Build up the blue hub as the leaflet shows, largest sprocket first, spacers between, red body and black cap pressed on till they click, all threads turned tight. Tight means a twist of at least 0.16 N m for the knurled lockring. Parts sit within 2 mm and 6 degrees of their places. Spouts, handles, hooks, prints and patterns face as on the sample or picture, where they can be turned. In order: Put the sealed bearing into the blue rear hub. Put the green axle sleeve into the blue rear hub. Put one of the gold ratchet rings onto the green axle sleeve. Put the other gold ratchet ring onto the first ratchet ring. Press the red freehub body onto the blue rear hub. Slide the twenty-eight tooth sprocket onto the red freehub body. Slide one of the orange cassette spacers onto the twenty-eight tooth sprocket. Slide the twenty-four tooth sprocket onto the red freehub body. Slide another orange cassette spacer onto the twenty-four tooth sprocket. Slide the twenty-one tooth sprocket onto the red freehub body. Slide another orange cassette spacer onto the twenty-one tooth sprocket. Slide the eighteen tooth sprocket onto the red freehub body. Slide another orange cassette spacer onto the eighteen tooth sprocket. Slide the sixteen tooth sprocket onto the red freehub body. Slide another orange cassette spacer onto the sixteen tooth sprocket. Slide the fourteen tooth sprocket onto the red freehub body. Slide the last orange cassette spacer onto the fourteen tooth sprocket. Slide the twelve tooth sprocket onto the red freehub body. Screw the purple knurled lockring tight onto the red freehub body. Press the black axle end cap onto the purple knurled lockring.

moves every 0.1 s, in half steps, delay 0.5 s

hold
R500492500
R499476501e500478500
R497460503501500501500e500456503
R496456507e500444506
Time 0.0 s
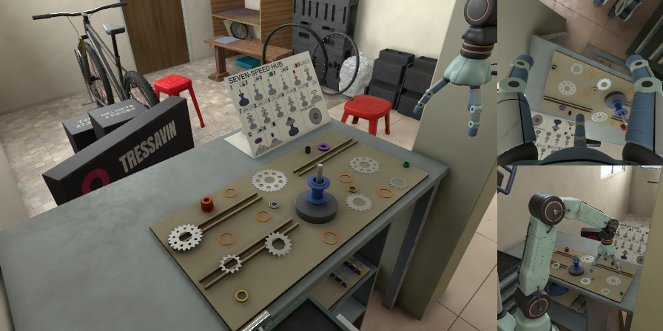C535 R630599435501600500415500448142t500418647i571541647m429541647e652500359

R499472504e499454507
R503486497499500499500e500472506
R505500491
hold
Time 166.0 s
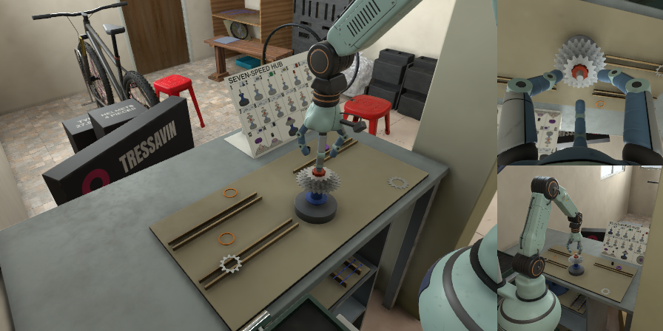C535 R545618423500600500405500469061t500462646i533519646m466520646e585497372

Rt500482496m485509496
hold
hold
Rt500499500
R498498500t500513500i490494499m510494500
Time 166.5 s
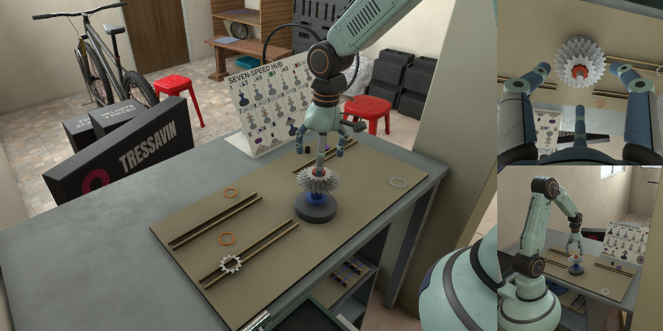C535 R545618423500600500405500469113t500435650i556532650m444532650e585497372

R498494500i490494500
R495492503t500511499i491495499m509494499
R489490506500502500500t500507499i491495499m509495499
R478490507t500505500i490495500m510494500
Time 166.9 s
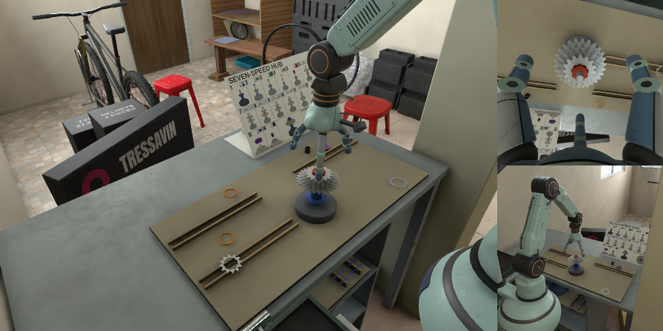C535 R545618423500600500405500469142t500418647i570541647m429541647e585497372

R467490511500502500500t500505500i490494500m511494500
R458496513500502500500t500506500i489494500m511494500
R453500516500504500500t500507500i490494500m511494500
R451504518500504500500t500508500i490494499m511494499
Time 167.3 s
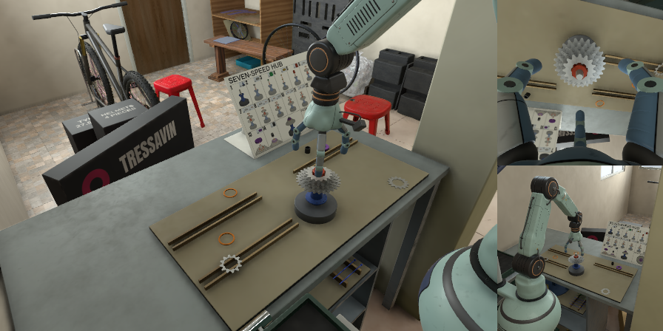C535 R544617423500600500405500469123t500431647i560535647m440535647e586497372

R449510518500504502500t500509500i490494495m511494495
R449518518500504502500t500509500i490494491m510494490
R451522518t500509500i489494488m510494488
R451526516500502500500t500511495i496497494m504498494
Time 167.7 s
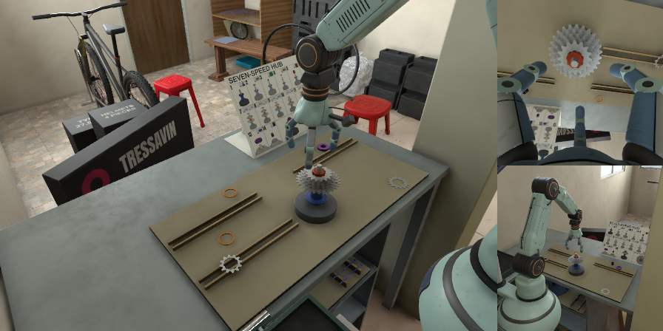C535 R538615426500600500404500471099t500438647i548528647m452527646e582499373

R455530517500502500500t500512492i497498495m503498496
R458534515t500512489
R458534515502502500500t500509494i497499498m502499498
R458536515502504500500t500507500i491495496m508495496
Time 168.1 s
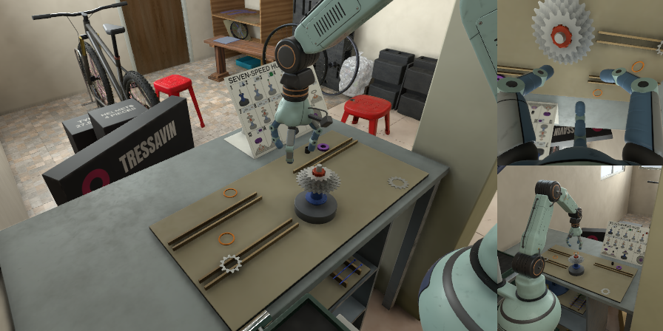C535 R527617430500600500403500474071t500449647i534520642m467519641e576504378

R458536513500504502500t500499501i500500499m500500499
R460536514t500500496i501501500m499501500
R460536516500502500500t500499496i504502502m496502502
R458536515502504500500i502501501m498501501
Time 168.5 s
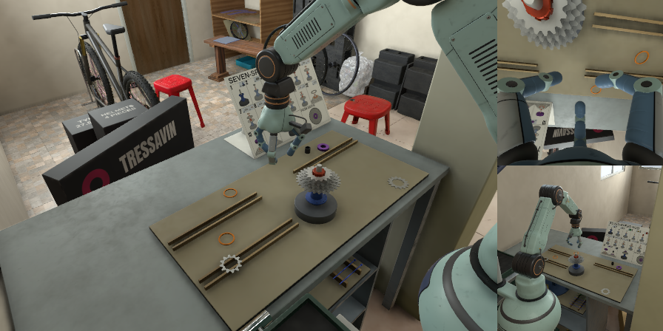C535 R518622433500600500403500475053t500462640i529516634m472516634e568511383

R458536513t500500499
R460536514500502502500
R460536516500502502500
R460536516500504500500
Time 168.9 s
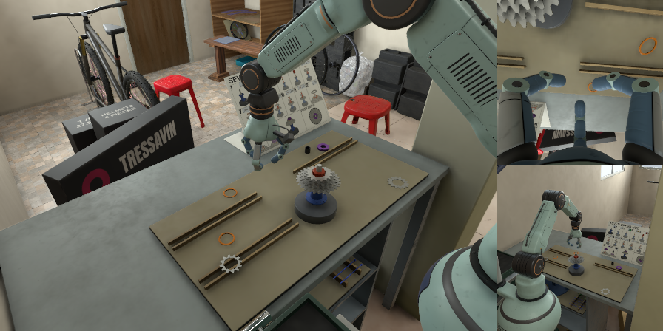C535 R508631437500600500403500477045t500468636i525515632m475515632e561520387

R458536513
R461538512
R462538514502502502500
R468538514
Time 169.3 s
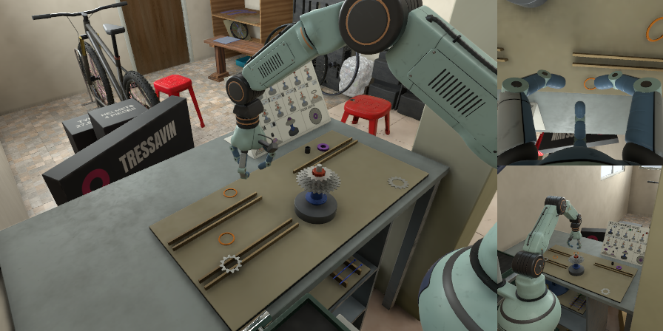C535 R499639440500600500402500480047t500468633i527516633m473515633e554530391

R476538509500502500500
R485532505500502500500
R491528502
R496520501
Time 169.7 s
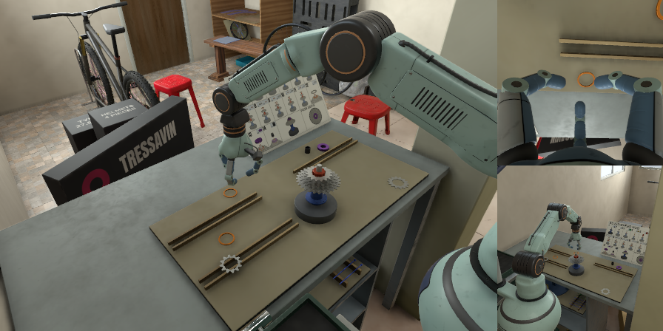C535 R491646443501600500402500481047t500468633i527516633m473516633e548543393

R498514500
R500508500
hold
hold
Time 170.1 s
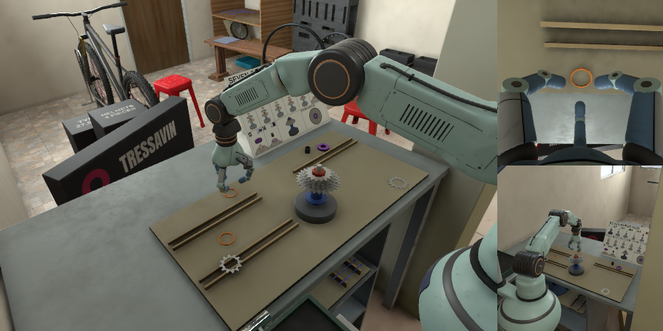C535 R485655445500600500401500483047t500468633i527516633m473516633e544554395

hold
R500506500
R498514500
R498518500
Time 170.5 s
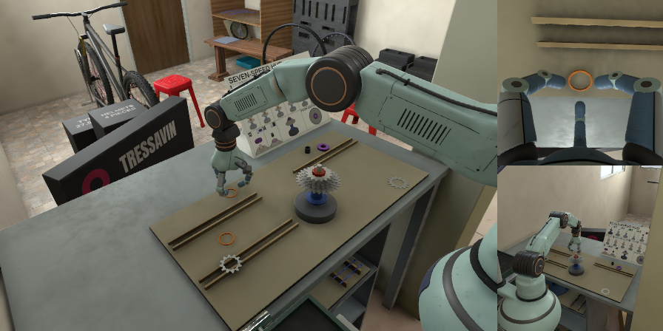C535 R484658445500600500401500483047t500468633i527516633m473516633e544556395

R498518500
R500516500
R500514500
R500508500
R500504500
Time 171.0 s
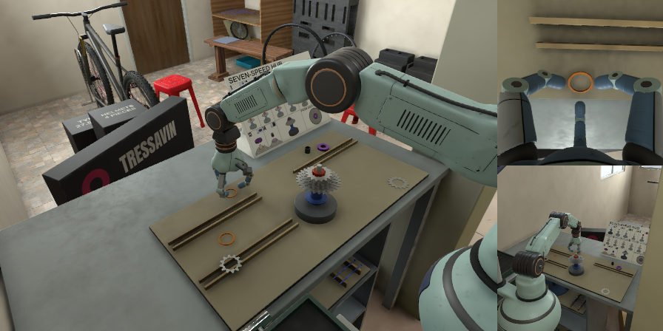C535 R484659445500600500401500483047t500468633i527516633m473516633e543557396

Rt500504500i496497500m504498500
hold
Ri496498500m504498500
Rt500506500i496498500m504498500
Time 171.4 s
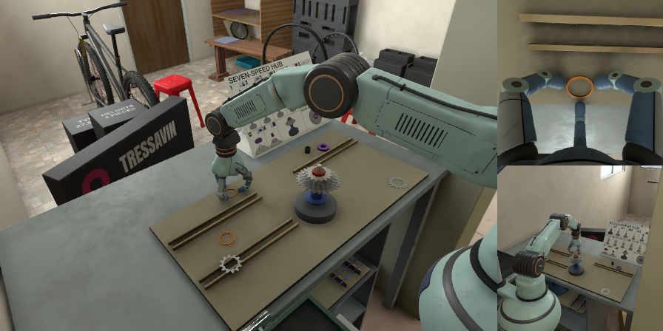C535 R484663445500600500401500483047t500468633i527516633m473516633e543560396

Ri496498500m504498500
Rt500501499i498499499m502499499
R500502500t500503498i495497497m505497497
hold
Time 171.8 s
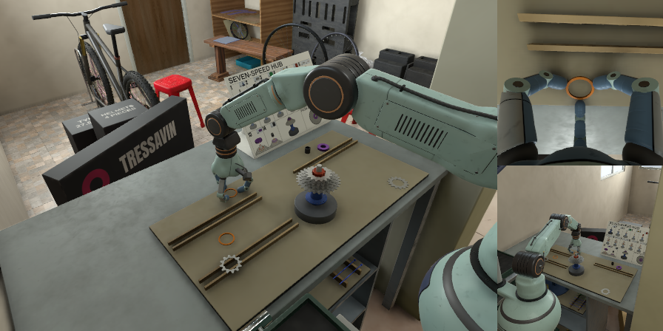C535 R484664445500600500401500483041t500471633i525514633m475514633e543560396

Rt500503498i495497497
Rt500504498i494497497m505496497
Ri493497497m506496497
Rt500505497i492496496m507496496
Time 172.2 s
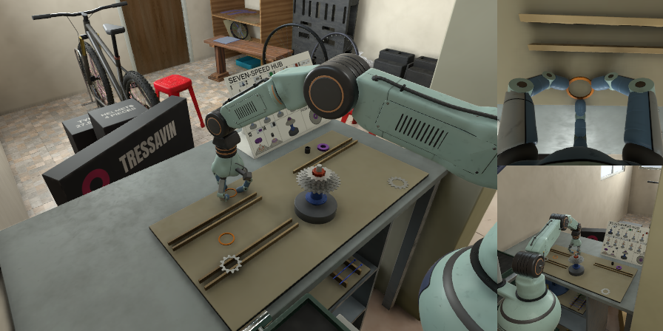C535 R484663445500600500401500483037t500473633i523513633m477513633e543560396

hold
Rt500506497i491496495m508495495
R500494500t500507497i490495495m509494495
R500484500
R504466499t500508496i489494494m510493494
R513452495
R537440488
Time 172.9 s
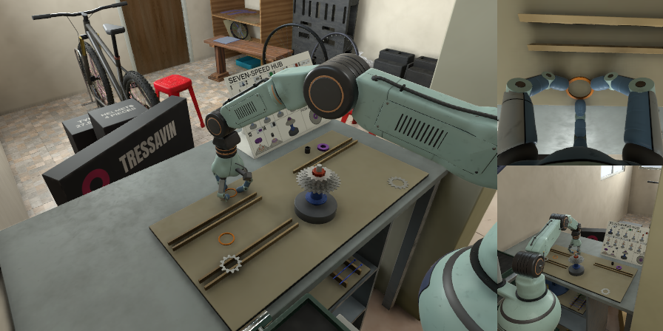C535 R484664445500600500401500483037t500473632i523513632m478513632e543560396

R562436479
R575434473
R580438472
R580438472
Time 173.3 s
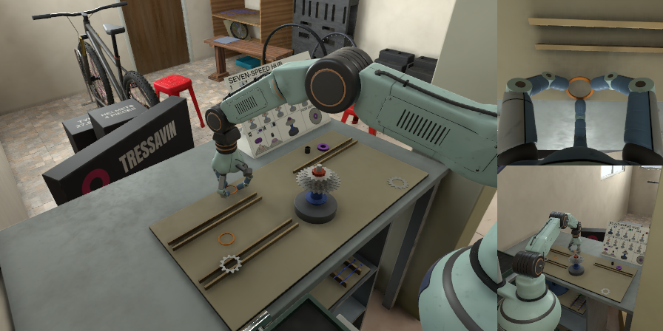C535 R485658445500600500401500483036t500473632i523512632m478513632e543557396

R578438472
R578438472
R578438472
R580438472
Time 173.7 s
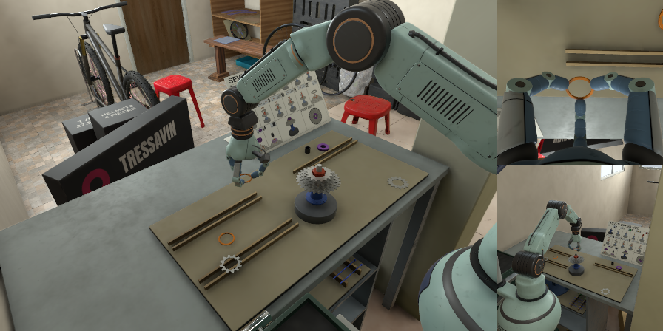C535 R498645440499600500401499483036t500473632i523512632m478513632e551537393

R580440472i488495493
R582444473
R582450471
R578472472
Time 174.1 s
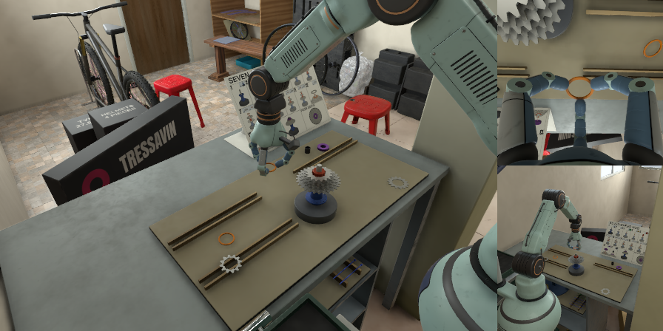C535 R515631434499600500401499483036t500473632i523512632m478513632e563518386

R569502476
R544532487
R520548494
R504546499
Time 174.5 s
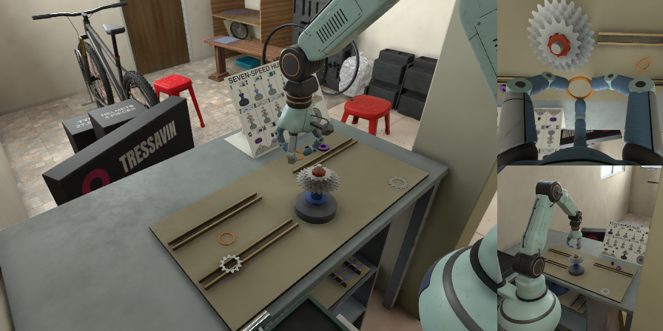C535 R533619428499600500401499483036t500473632i523512632m478513632e577503378

R500532500
R500516500
R500506500
hold
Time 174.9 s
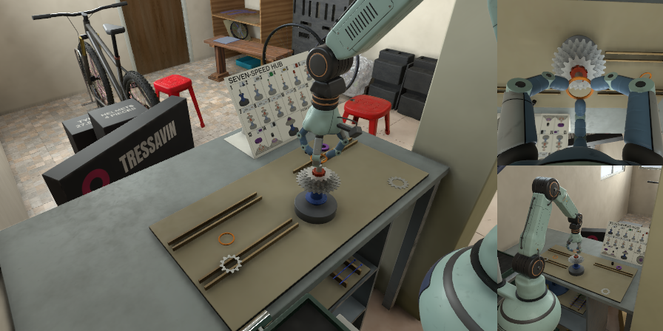C535 R545621423499600500401499483036t500473632i523513632m478513632e584498373

R500500500
R500500500
R500504500
R500508500
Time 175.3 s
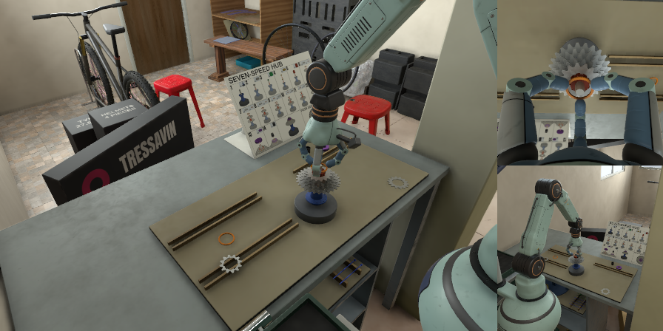C535 R545627423500600500401500483036t500473632i523513632m478513632e582501377

R500510500
R500510500
R500510500
R500508500
R500508500
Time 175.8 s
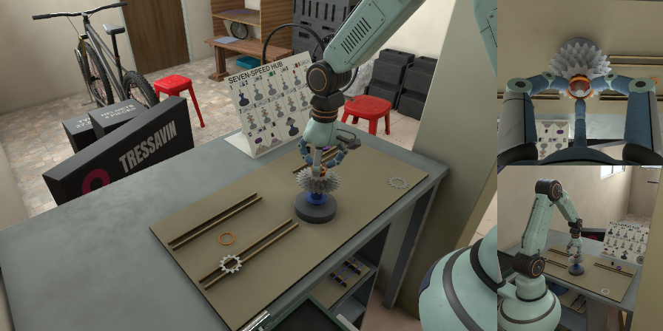C535 R545628423500600500401500483036t500473632i523513632m478513632e582501377

R500508500
R500506500
hold
hold
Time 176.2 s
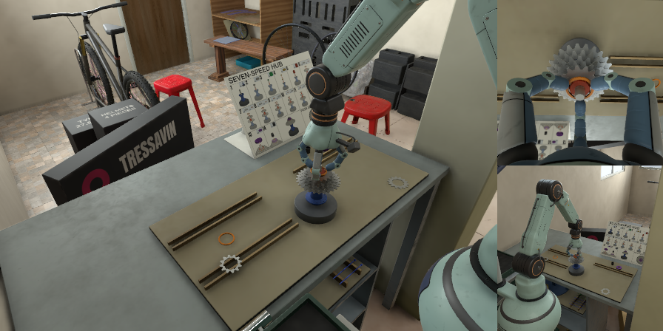C535 R545630423500600500401500483036t500473632i523513632m478513632e581502378

Rt500506497i491497495m507495496
Rt500502499i497499499m503498499
Rt500499500i501500500m499501500
Rt500496500i503502500m497502500
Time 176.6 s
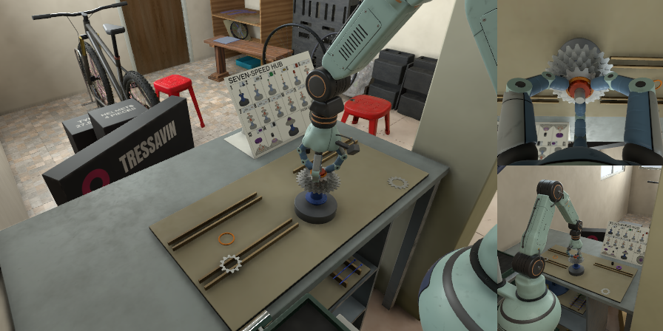C535 R545631423500600500401500483036t500473632i523513632m478513632e580502379

Rt500495500i504502500m496502500
Ri504502500
R500498500t500499500m498501500
R500488500i501501500
R500476500
R500456500m499500500
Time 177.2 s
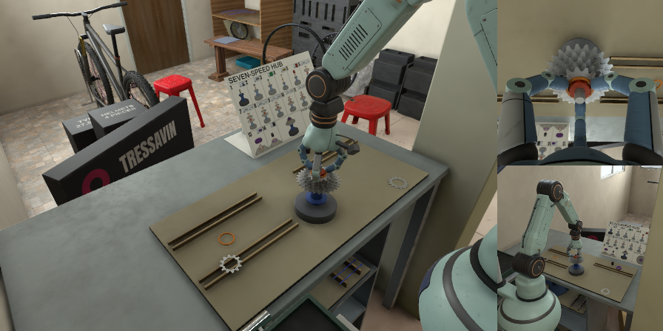C535 R545631423500600500401500483039t500472632i523513632m477514632e580502379

R500442500
R500448500
R500466500
R498484502
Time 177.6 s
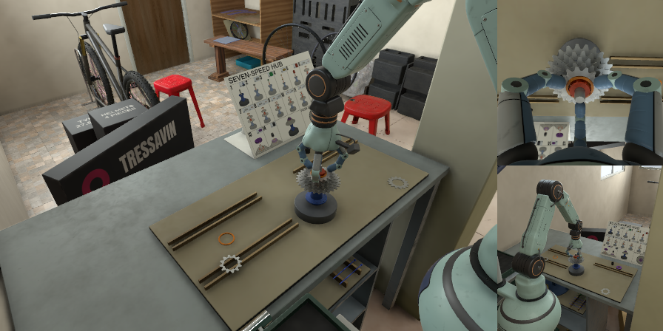C535 R545631423500600500401500483046t500468632i527515632m474515632e580502378

hold
hold
hold
hold
